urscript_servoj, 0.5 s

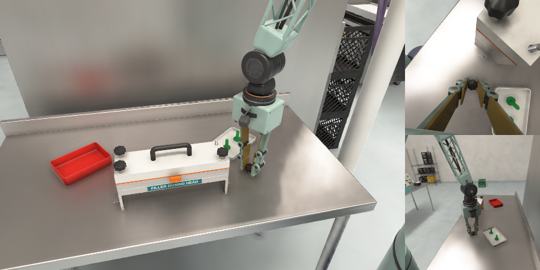R joints 54 30 132 0 18 -86, 354 -443 880, 0 0 -100, 54 -84 0, 30. Torso joints 80. Base. Camera 674 234 1505, -19 -80 -57, -97 23 1
servoj([0.9392, 0.5165, 2.3086, -0.0012, 0.3163, -1.5060])
rq_move(212)
set_torso([0.080])
set_base([0.000, 0.000, 0.0000])

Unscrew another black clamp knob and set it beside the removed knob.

servoj([0.9397, 0.5139, 2.3082, 0.0021, 0.3194, -1.5102])
rq_move(186)
